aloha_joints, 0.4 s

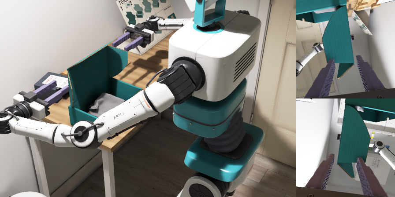R joints 54 45 -60 62 -22 77 -101, 537 -149 228, 1 100 -1, -100 1 -3, 53. L joints 48 36 -25 43 -49 102 -94, 541 228 229, -1 -100 0, 100 -1 3, 51. Torso joints 370. Base. Camera -460 1179 1106, 45 -69 -57, -84 -54 0
[0.843, 0.622, -0.431, 0.751, -0.855, 1.779, -1.648, 0.40, 0.936, 0.794, -1.042, 1.088, -0.380, 1.348, -1.762, 0.41, 0.370, 0.000, 0.000, 0.000]

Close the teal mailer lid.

[0.833, 0.606, -0.433, 0.787, -0.858, 1.743, -1.636, 0.40, 0.938, 0.765, -1.042, 1.089, -0.386, 1.328, -1.764, 0.41, 0.370, 0.000, 0.000, 0.000]
